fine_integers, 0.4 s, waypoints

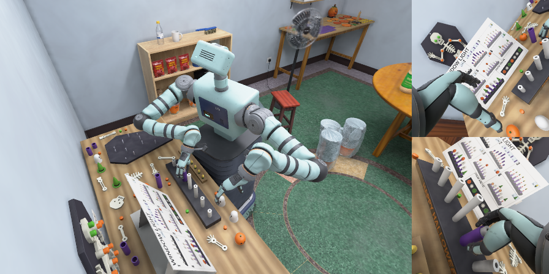R 367 32 81, 3 0 -100, 98 17 3, 38, tips 12 14 105, 20 64 106, 5 65 106. L 420 350 251, 0 0 -100, -91 42 0, 81, tips 13 10 103, 18 -89 104, 3 -90 105. Base. Camera 834 635 957, -55 -53 -65, -68 73 -2
36680,3230,8073,20058,23928,346,3783,1215,1424,10496,2022,6433,10586,527,6501,10577,41951,35043,25058,16893,-26466,1,8060,1269,1031,10332,1783,-8903,10426,345,-8953,10525,0,0,0

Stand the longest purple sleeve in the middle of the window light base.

36924,3091,11674,20018,24108,112,5064,1220,765,10486,2019,7121,10573,524,7105,10567,41950,35055,25057,16896,-26472,-14,8060,1269,1031,10332,1783,-8904,10426,345,-8953,10525,11,-16,0
